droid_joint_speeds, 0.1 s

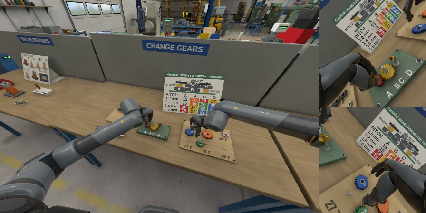R joints 65 72 -76 111 -128 52 -120, 541 -152 73, 1 0 -100, 99 15 1, 72, tips 17 2 124, 28 91 125, 6 91 125, -13 40 66. L joints 25 47 -38 117 34 -69 33, 565 140 73, -1 1 -100, -93 38 1, 10, tips 17 -33 123, 25 -59 124, 6 -62 125, -13 -42 56. Torso joints 689. Base. Head 7 42. Camera 133 10 601, 74 9 -67, 12 -99 0

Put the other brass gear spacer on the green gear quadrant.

[0.00, 0.01, 0.00, 0.01, 0.00, 0.00, 0.00, 0.25, 0.000, 0.000, 0.000, 0.000, 0.000, 0.000, 0.000, 0.000, 0.000, 0.000, 0.000, 0.000, -0.02, -0.01, -0.02, -0.03, -0.03, 0.04, 0.00, 1.00, 0.000, 0.000, 0.000, 0.000, 0.000, 0.000, 0.000, 0.000, 0.000, 0.000, 0.000, 0.000, 0.000, 0.000, 0.000, 0.00, 0.00, 0.00]
